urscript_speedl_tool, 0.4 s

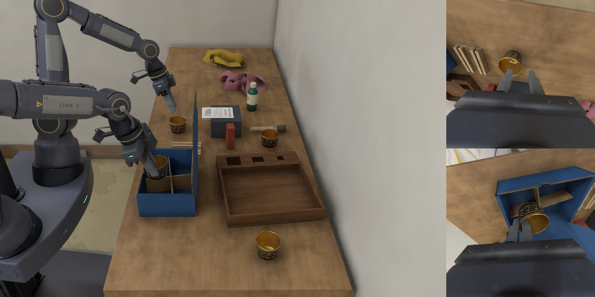R -172 636 788, 34 93 9, 3 -11 99, 6. L -171 682 1217, 34 93 -9, -4 11 99, 34. Base. Camera 772, 1 58 81, 100 -2 0

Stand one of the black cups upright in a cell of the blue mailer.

speedl(in_tool([0.019, -0.006, 0.037, -0.03, 0.02, 0.01]), a=5) # right
rq_move(254) # right
speedl(in_tool([0.000, 0.000, 0.000, 0.00, 0.00, 0.00]), a=5) # left
rq_move(176) # left
set_base([0.000, 0.000, 0.000])
